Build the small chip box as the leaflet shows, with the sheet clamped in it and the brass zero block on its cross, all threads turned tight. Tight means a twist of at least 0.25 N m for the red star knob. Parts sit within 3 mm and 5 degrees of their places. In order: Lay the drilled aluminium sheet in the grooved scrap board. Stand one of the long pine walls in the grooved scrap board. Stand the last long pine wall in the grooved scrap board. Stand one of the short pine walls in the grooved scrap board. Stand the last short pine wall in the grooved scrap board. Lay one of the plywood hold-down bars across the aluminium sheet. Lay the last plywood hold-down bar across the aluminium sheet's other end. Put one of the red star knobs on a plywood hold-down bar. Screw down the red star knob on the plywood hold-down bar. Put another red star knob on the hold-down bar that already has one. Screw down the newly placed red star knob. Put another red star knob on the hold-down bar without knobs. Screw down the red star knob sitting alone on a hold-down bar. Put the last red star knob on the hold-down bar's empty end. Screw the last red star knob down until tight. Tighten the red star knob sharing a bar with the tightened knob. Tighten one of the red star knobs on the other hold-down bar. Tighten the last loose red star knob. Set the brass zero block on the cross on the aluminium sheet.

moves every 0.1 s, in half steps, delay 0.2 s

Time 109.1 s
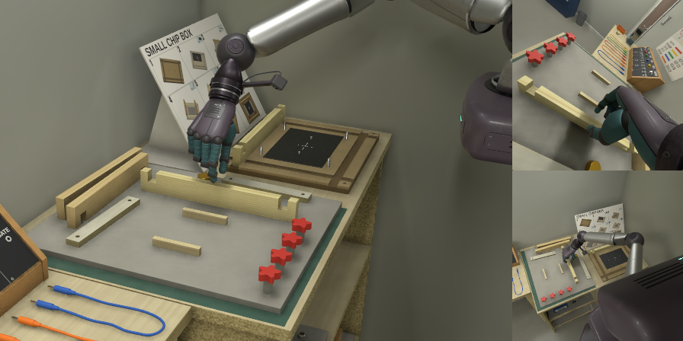C524 R490636553500600500464500407015t515525624i516568625m506543574r490540566l478539559e572547605

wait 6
R503500501
hold
hold
R501504504
R501510504
R501520504
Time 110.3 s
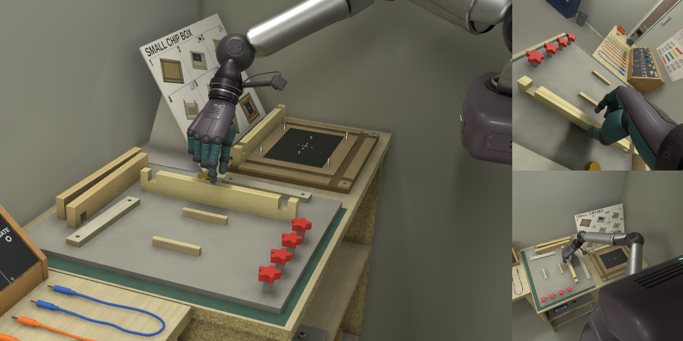C524 R489636553500600500464500407015t515525624i516568625m506543574r490540566l478539559e572548605

R501524502
R502528499
R502528499t500504500i500496500
R502520499
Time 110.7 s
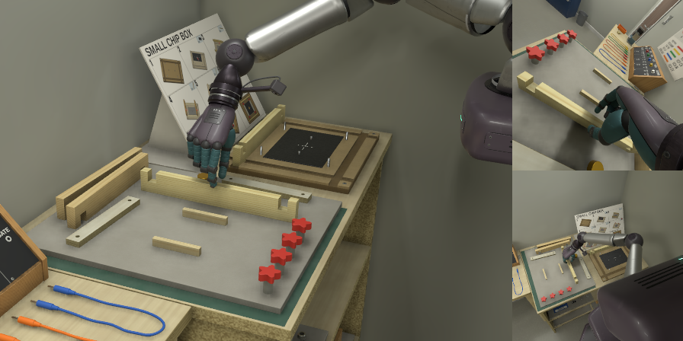C524 R489639553500600500464500407015t515525624i516568625m506543574r490540566l478539559e572549605

R502510499501500502500
Rt500503500i500496500
Rt500503500i500496500
Ri500496500
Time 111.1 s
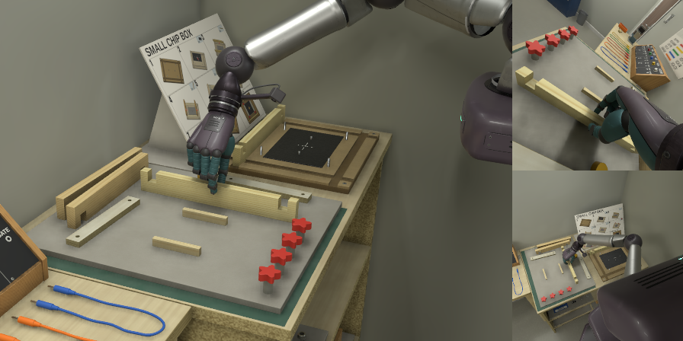C524 R489642553500600500464500407010t515529624i516564625m506543574r490540566l478539559e571552604

Rt500503500i500495500
Rt499500500i500498499
Rt500505499i501494498m500500499r500500499l501500499
Rt501511497i502490496m501500497r500500497l501500497
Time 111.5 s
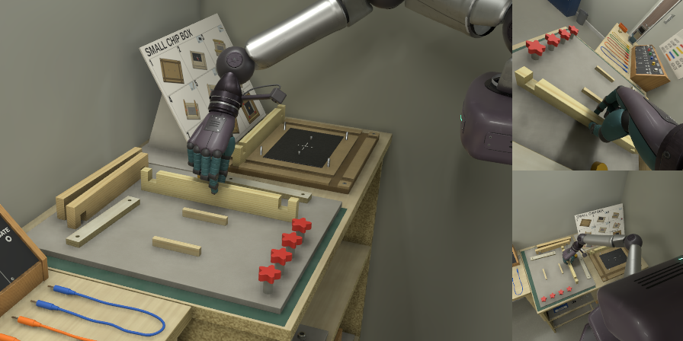C524 R489642553500600500464500407006t515531624i516561626m506543574r490540566l478539559e571552605

R502494499t501513496i501489496
R502476499t501513496i501488496m500500497r500500497
R505450502500502500500m500500497r500500497l501501497
R520422511502510499500m500500497
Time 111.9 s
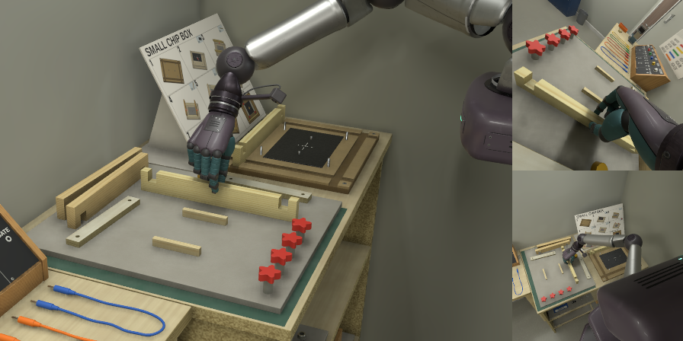C524 R489642553500600500464500407005t515532624i516560625m507543571r490540563l479539557e571552605

R545408525504522499500m500500497r500500497
R577426547506540498500m500500497r500500497l500500498
R604456566507554495500e606394528
R620484579508562493500m500500497r500501497l500500498
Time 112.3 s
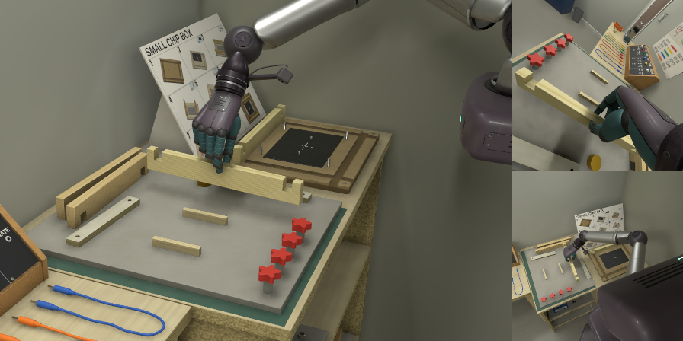C524 R493631556500600501457501410005t515532624i516560625m507544568r490540560l479540554e575543606

R625494585508566493500
R626498587508568493500
R625498590507568491500m500501498r499501499l500501499
R622498593506568489500
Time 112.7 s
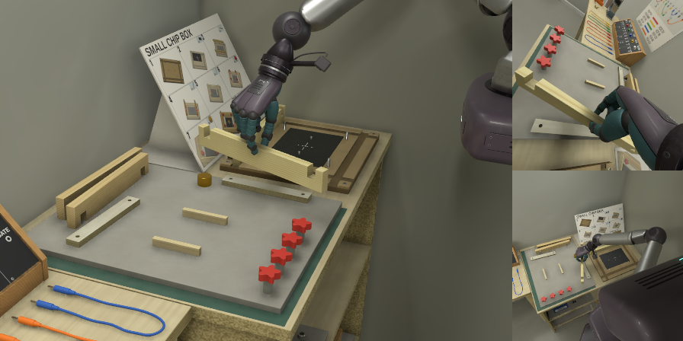C524 R512627569505600505429507430005t515532624i516560625m507544565r491541557l479540552e593525610

R618498599506568489500
R615498603506568489500r500502499l500501500
R612498606504568490500
R609498609504568488500
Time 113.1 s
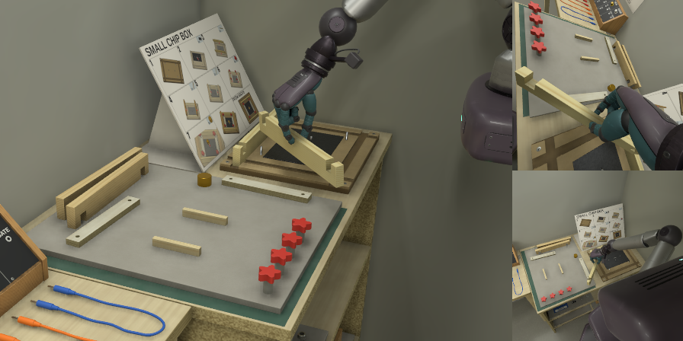C524 R531627584512599505409513462005t515532624i516560625m507545563r490542556l478541551e606509605

R606498613502568488500
R603498616501568487500
R597502616499568487500
R582524603500558489500
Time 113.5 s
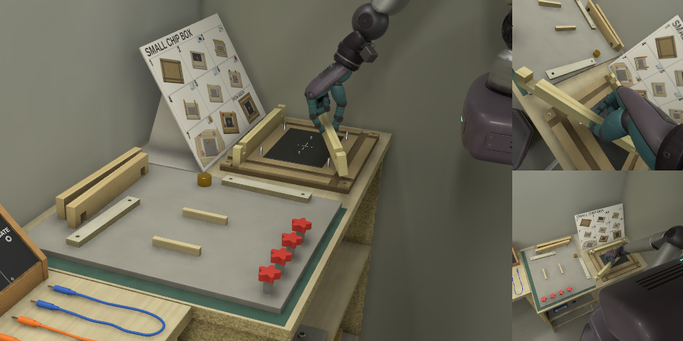C524 R549627602520598500402520499005t515532624i516560625m507545563r490543556l478542551e615499599

R566550583499546492500
R541564553500528496500
R521562526501514497500
R507542508
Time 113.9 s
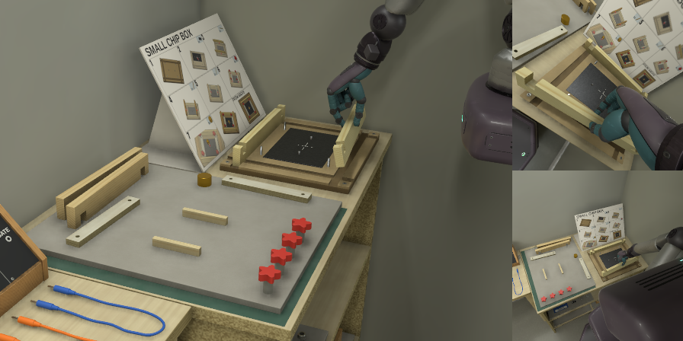C524 R562632618524597492408525529005t515532624i516560625m507545563r490543556l478542551e617498599

hold
hold
hold
R502498499
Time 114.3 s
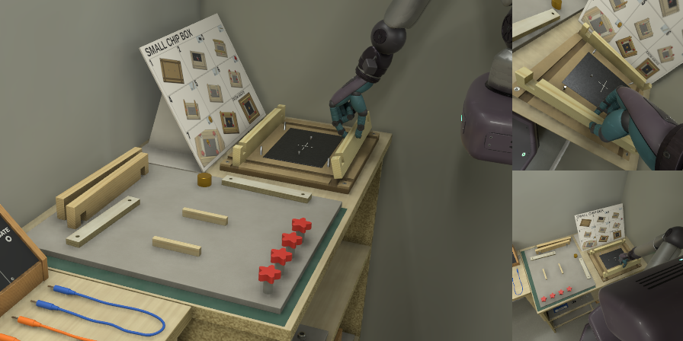C524 R564639620524597491409526533005t515532624i516560625m507545563r490543556l478542551e614503602

hold
hold
hold
hold
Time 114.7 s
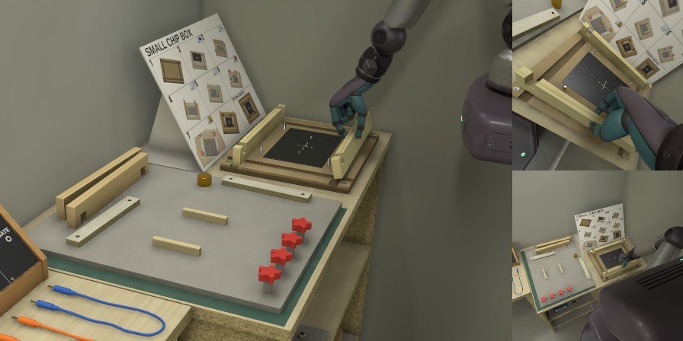C524 R564639620524597492409526533005t515532624i516560625m507545563r490543556l478542551e613503602

hold
hold
hold
R500498496
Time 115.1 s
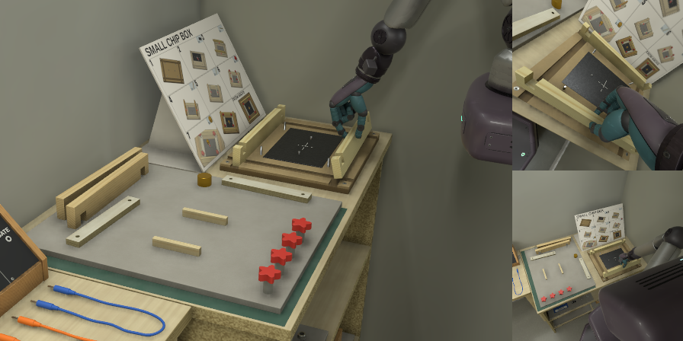C524 R564639620524597492409526533005t515532624i516560625m507545563r490543556l478542551e613503602

hold
R501498497500502500500
hold
hold
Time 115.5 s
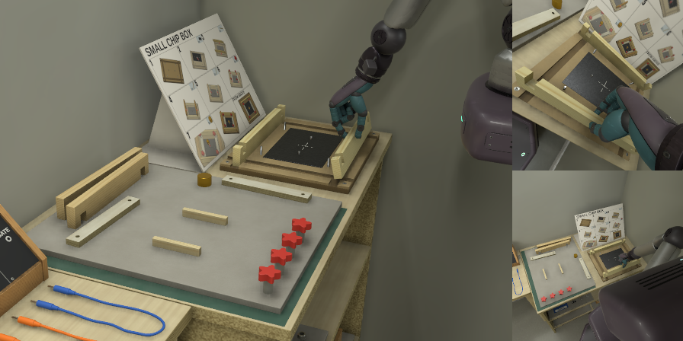C524 R563639620524597492409526533005t515532624i516560625m507545563r490543556l478542551e613503602

hold
R499500498
R499504498
R499508498501502502500
R499510498
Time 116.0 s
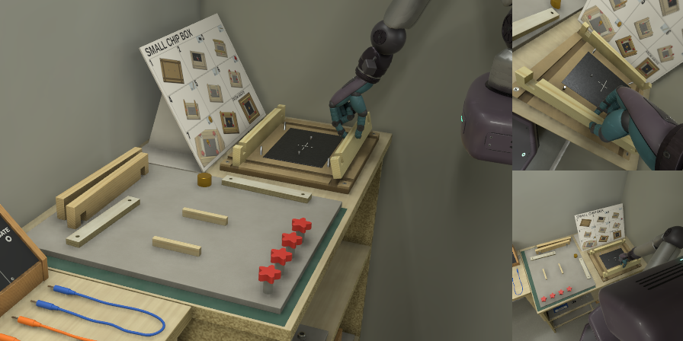C524 R563639620524597491409526534005t515532624i516560625m507545563r490543556l478542551e613503602

R497506499501500504500
R497504499500500506500
R500500500503500512500
R504498499507500519500
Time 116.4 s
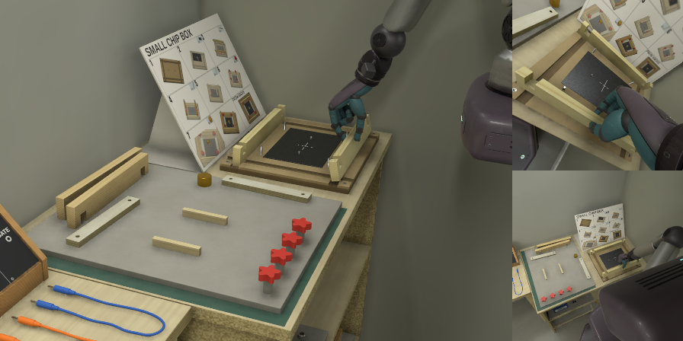C524 R563641620523597492409525534005t515532624i516560625m507545563r490543556l478542551e612504603

R511498496510500524500
R514500492510500526500
R516502491509500529500
R514502492510500526500
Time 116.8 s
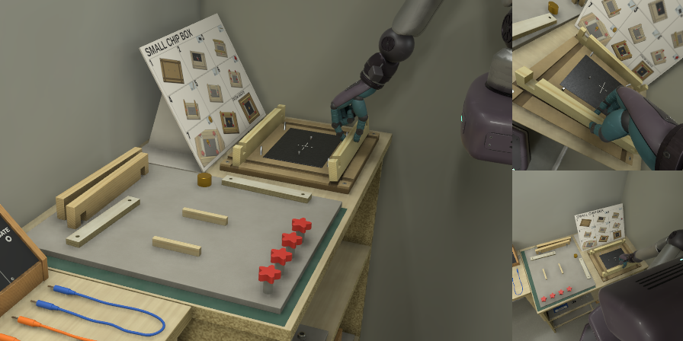C524 R563641620513599495407514535005t515532624i516560625m507545563r490543556l478542551e618506605

R510502494507500519500
R507502495
R503502497
hold
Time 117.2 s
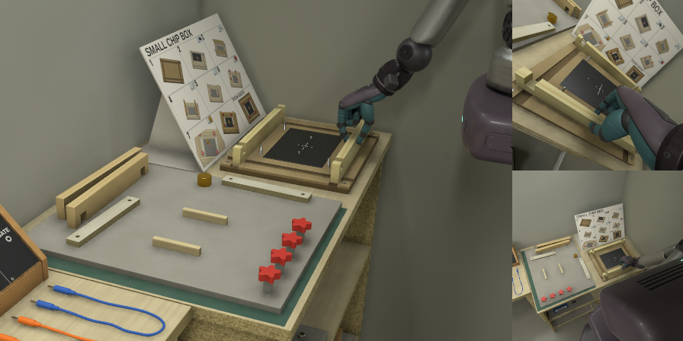C524 R565642620500600500407500536005t515532624i516560625m507545563r490543556l478542551e630511608

hold
hold
R501500497t501506498i501494498
Rt500501500i500499500
Rt500498500i500502500
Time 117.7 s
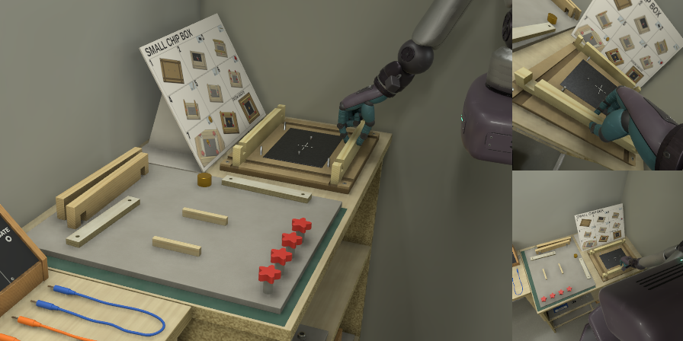C524 R565642620499600500407499535005t515532624i516560625m507545563r490543556l478542551e632512609

Rt500496500i500504500
Rt500496500i500504500
hold
Rt500498500i499503500m500500502r500498504l500499501
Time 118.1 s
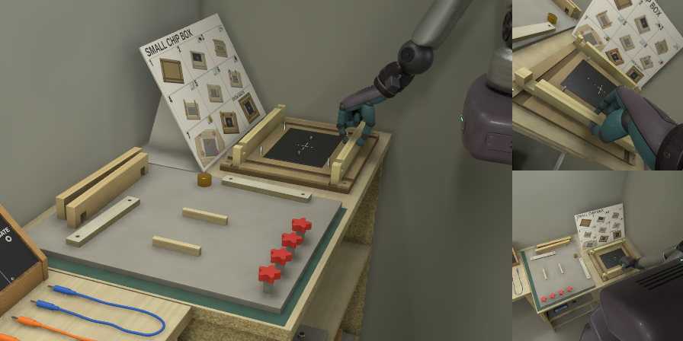C524 R565642620499600500407499536010t515529624i516563625m507545563r490543556l478542551e631512609

Rm500500506r500499503l501498505
Rt500499500i500502500m500500507r500498507l500499504
Rm500499507r500500504l500499503
Rm499499505r500500504l500500502
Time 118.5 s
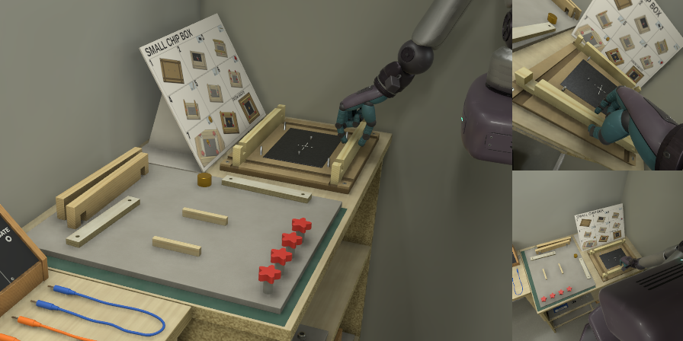C524 R565642620500600500407499536014t515527624i515567625m507544567r490542559l478540554e631512609

Rr500500502
R499488496t500499500m500500502r500500502l501500502
R495468493m500500502
R473454481r500500502l500500502
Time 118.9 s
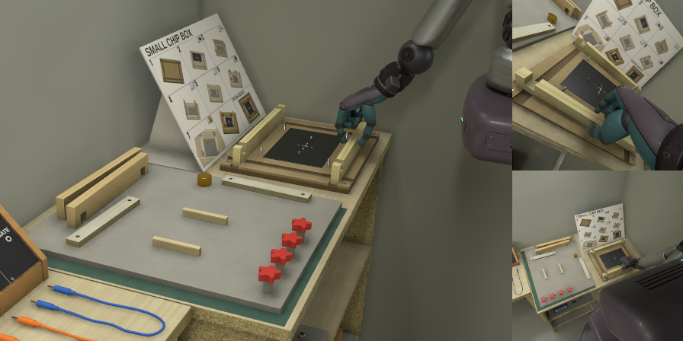C524 R565642620500600500407499536014t515526624i515568625m506543573r490541564l478540557e631512609

R440456457r500499501
R404468433r500499501
R378482416
R364492408l501499501
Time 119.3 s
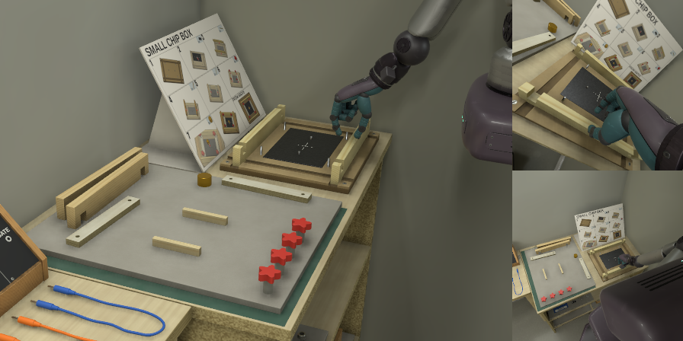C524 R559636616499600500406499535015t515526624i515568625m506543574r490541565l478540559e628507606

R360496403
R360498403
R359498402
R359498402
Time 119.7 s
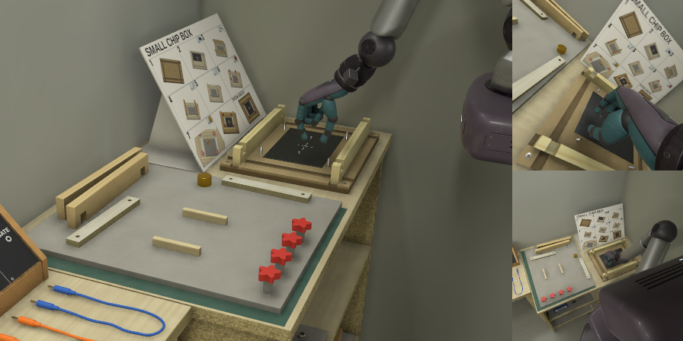C524 R537635601500600500407500536015t515526624i515568625m506543574r490540566l479539560e600502598

R358498400
R358498400
R358498400
R358496400
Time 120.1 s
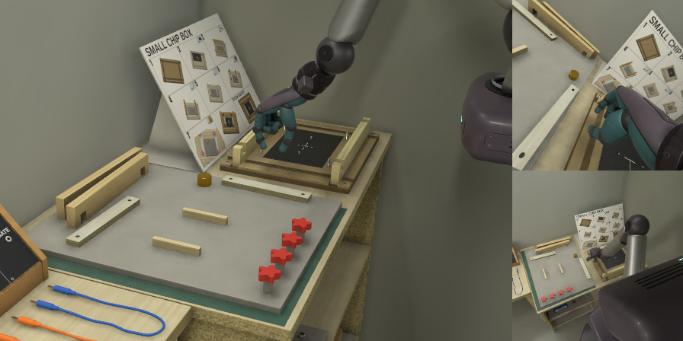C524 R514635586500600500407500536015t515526624i515568625m506543574r490540566l479539560e576501582

R361498401
R361498401
R359498402
R359496402
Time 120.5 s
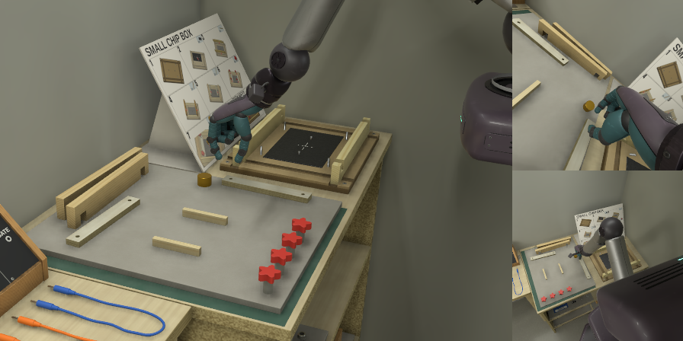C524 R491635571500600500407500536015t515526624i515568625m506543574r490540566l479539560e559504561

R358496400
R358494400
R357494398
R359494397
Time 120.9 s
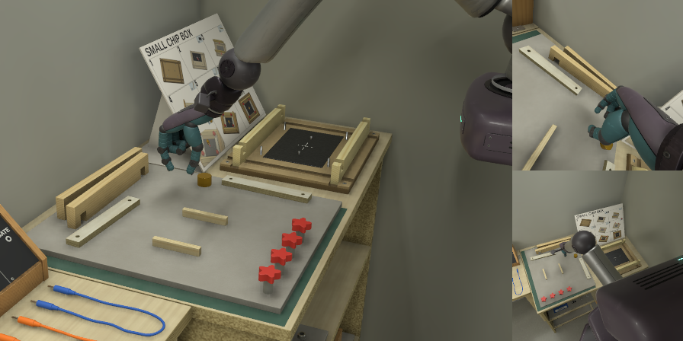C524 R468636555501600500407501536015t515526624i515568625m506543574r490540566l479539560e547513533

R360494399501498502500
R366496403
R378496411
R398498425
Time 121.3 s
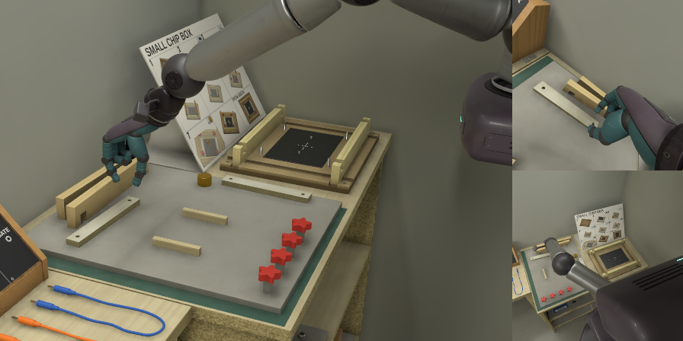C524 R445635539501600500407501536015t515526624i515568625m506543574r490540566l479539560e543533509

R422500441
R449500458
hold
hold
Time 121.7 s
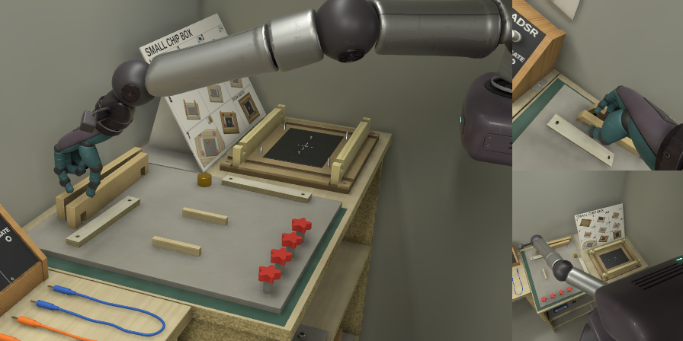C524 R428635528501600500406501535015t515526624i515568625m506543574r490540566l479539560e539554509

hold
hold
hold
R503498501
hold
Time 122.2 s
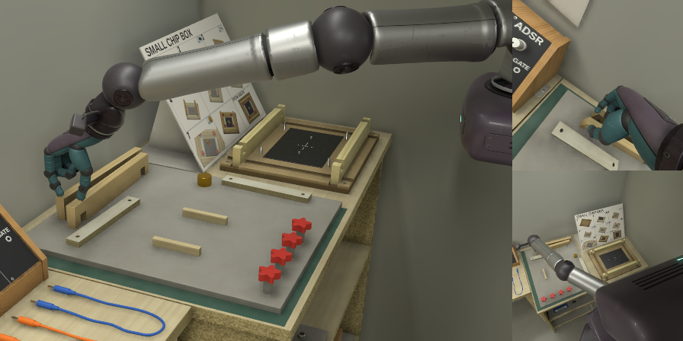C524 R425636525500600500406500535015t515526624i515568625m506543574r490540566l479539560e538560513

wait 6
R506496504
hold
hold
hold
R507504506
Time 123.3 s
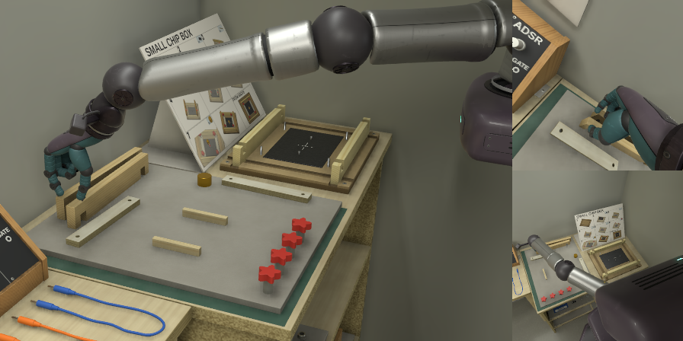C524 R425636526500600500406500535015t515526624i515568625m506543574r490540566l479539560e538560513

R509510507
R509520507
R506524504
R505528502
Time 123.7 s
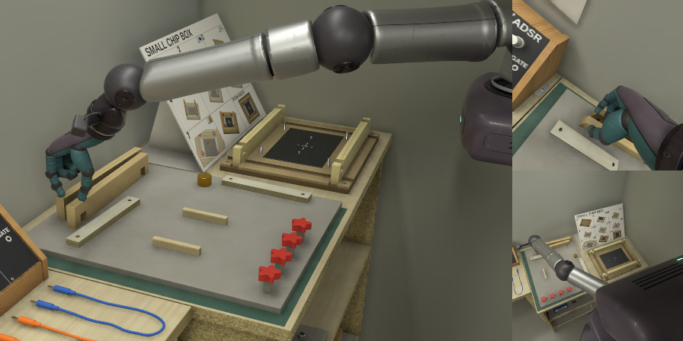C524 R426637526500600500406500535015t515526624i515568625m506543574r490540566l479539560e538559513

R503526503
R505520502
hold
hold
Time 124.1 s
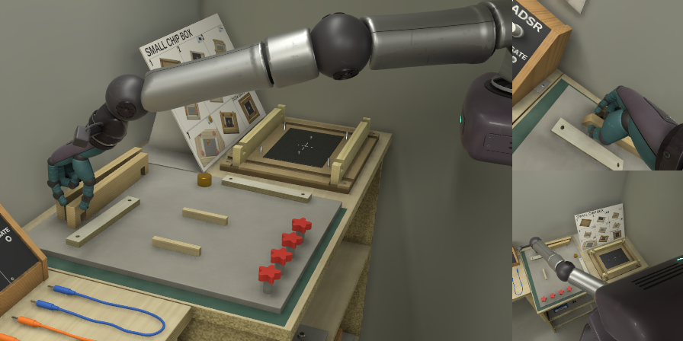C524 R426641527500600500406500535015t515526624i515568625m506543574r490540566l479539560e538562513

R505498502502500499500t501504500i500495500
hold
Rt500504500i500495500
Rt500503500i500495500
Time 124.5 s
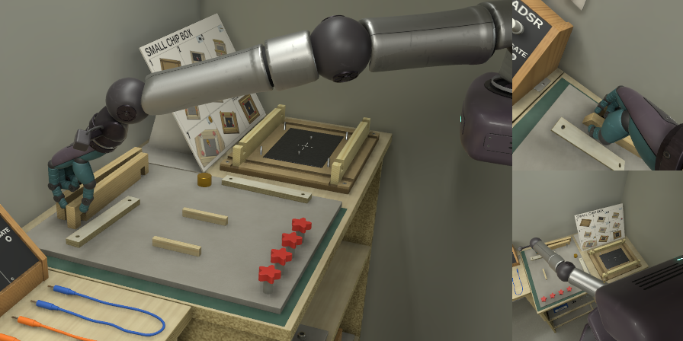C524 R426642527500600500406500535012t515527624i515566626m506543574r490540566l479539560e538564514

Rt500503500i500495500
Rt500503500i500494500
Rt500501500i500497499
Rt500506498i501493497m500500498r500500499l500501499
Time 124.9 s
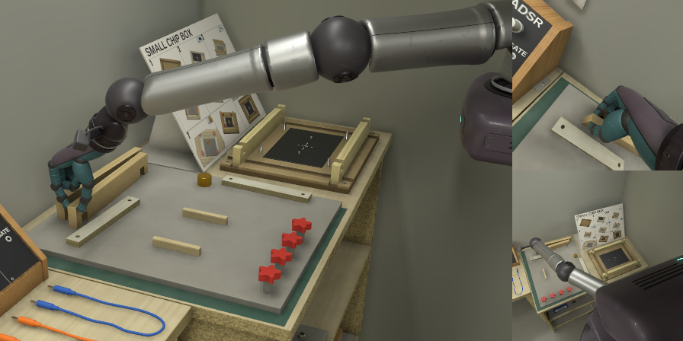C524 R426642527500600501406500535007t515530624i515561626m506543574r490540566l479539560e538564514

Rt501511497i502489496m500500497r500500497l500500497
Rt501513496i502489496l501500497
Rt501513496i502489496m500500497r500500497l501500497
R508494499499498503500m500500497r500500497l501501497
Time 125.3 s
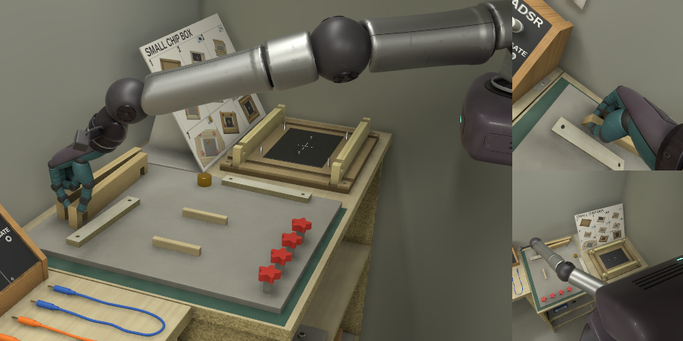C524 R426642527500600501406500535006t515531624i516559625m506543572r490540564l479539558e538564514

R516492496499494503500i502488496m500500497
R522494495500492500500m500500497r500500497l500500498
R524496495500492500500m500500497r500500497l500500498
R518500497500494500500
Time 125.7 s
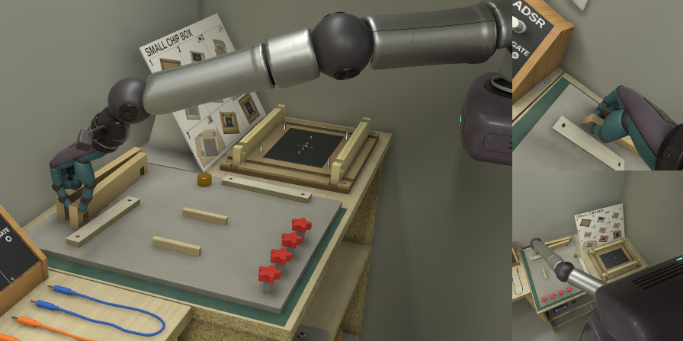C524 R427642526500600500406500534005t515532624i516559625m506544569r490540561l479540555e538562512

Rt501512497m500500497r500501498l500501498
hold
hold
R503498501m500501498r499501499l500501499
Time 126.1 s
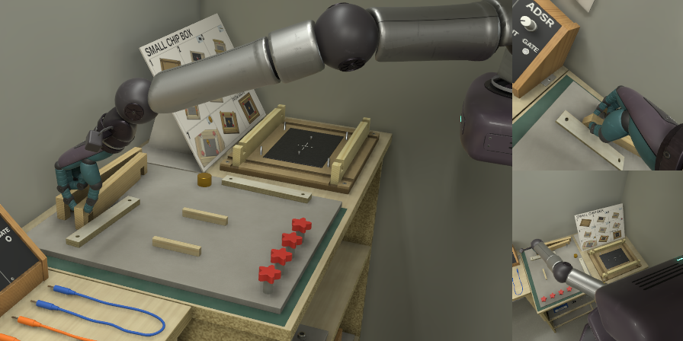C524 R429642526500600500405500531005t515532624i516559625m506544566r491541558l479540552e539558509

Re500512500
hold
Rm500501499r500501499
hold
hold
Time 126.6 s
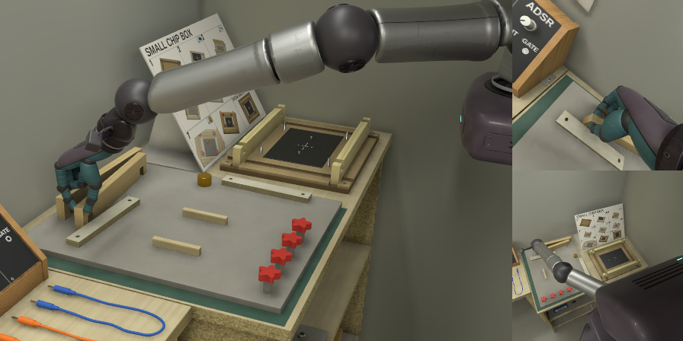C524 R429642526500600500405500531006t515532624i516560625m506545563r490542557l478541551e539558509

Rt501506498i501494498
Rt501500500i500499500
Rt500498500i500502500m500499500
Rt500496500i500504500r500499500
Rt500494500i500507500m500499503r500499502l500499501
Ri499507500m500498504r500497503l501497503
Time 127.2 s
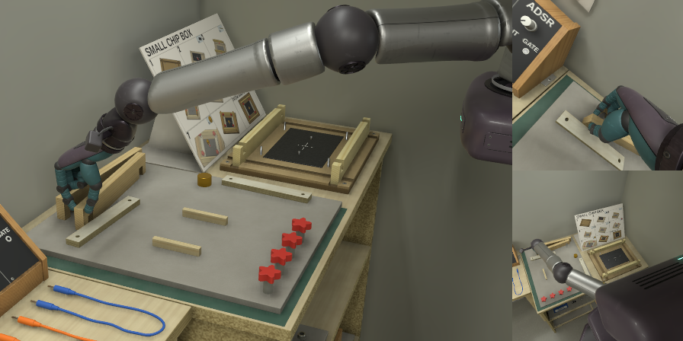C524 R429642526500600500405500531009t515530624i516561625m506545563r490542556l478541551e539559509

Rt500498500m500499507r500499506l500498505
Ri499502500m500499507l500499503
R505488502m500500503r500500503l500500502
R505472507m500500502r500500502l501500502
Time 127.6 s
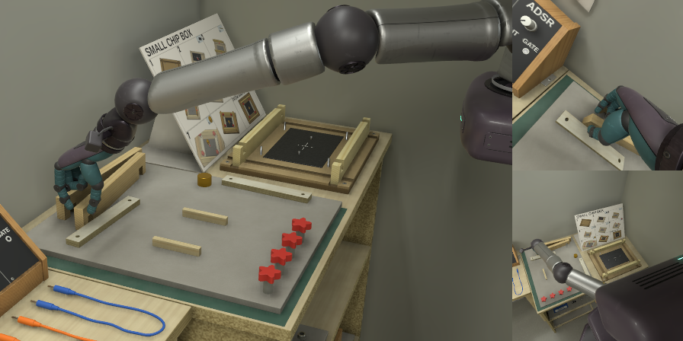C524 R429642526500600500405500531016t515525624i515569625m507543568r490540561l478539555e539559509

R511460522t500503500i500497500m500501503r500500504l501500504
R518456551t500507499i501493499m500501502r500500502l501500502
R531464582t500502500i500497500m500501503r500500502l500500502
R540478611t500506499i501493498m499500500r500500499l500501500
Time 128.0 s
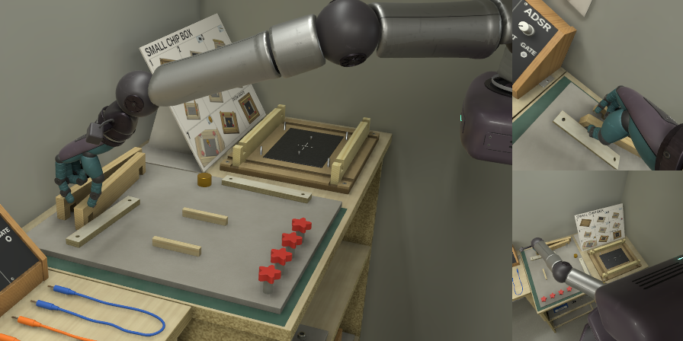C524 R430638527500600500405499531014t515527624i515568626m507543572r490540565l479539558e539556508

R544492620t499498501i499502501m500500501r500500501l500500501
R543498616i499502500
R534500596m500500501e496468553
R528498575t500498500e496480543
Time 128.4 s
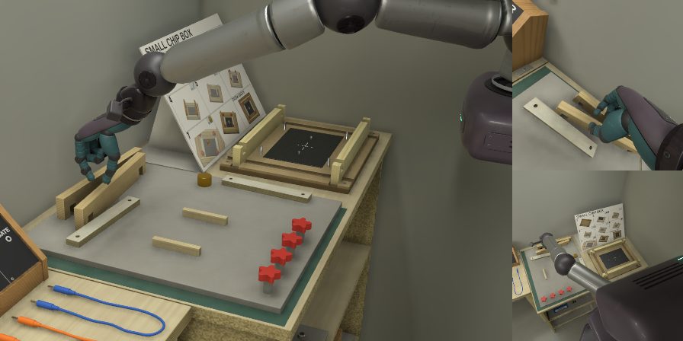C524 R436635544500600500405499531009t515530624i516564625m506544573r490540565l479539559e539544513

R519498548
hold
R507498512
hold
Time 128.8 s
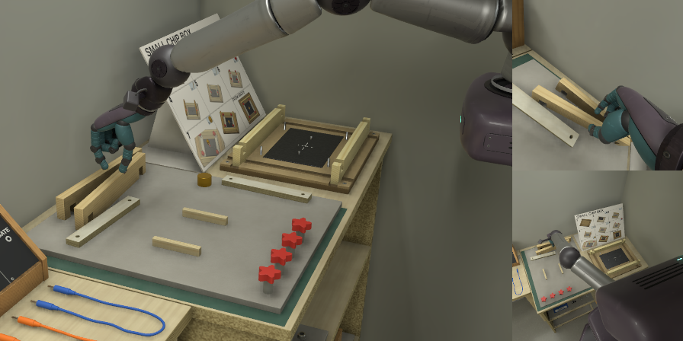C524 R440635556500600500405499531012t515527624i515566625m506544574r490540566l479539559e538539521

hold
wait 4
R499506498500496500500
R497514497500492500500
R497524497
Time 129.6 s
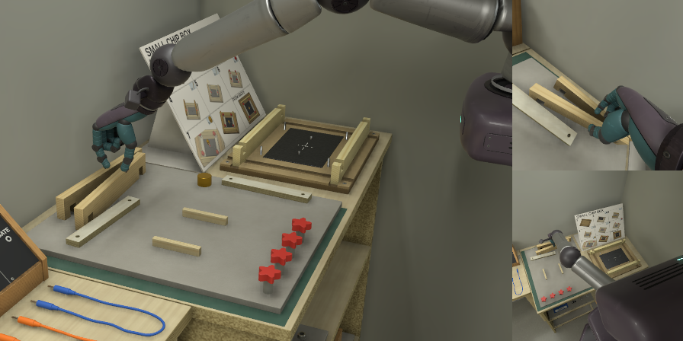C524 R440635556500600500405500531012t515527624i515566625m506544574r490540566l479539559e538539521

R498528501
R501528502
R503526501t500505500i500496500
R503518501
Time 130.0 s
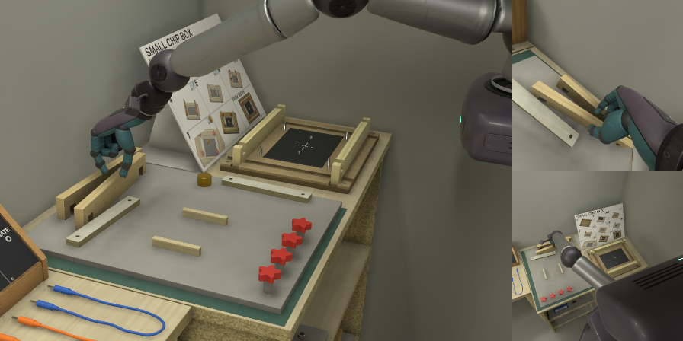C524 R439639556500600501404500527012t515527624i515566625m506544574r490540566l479539559e538541523

Rt500505500
R503502501t500504500i500496500
Rt500502500i500501500
Rt501504499i501495499m500500499r500500499
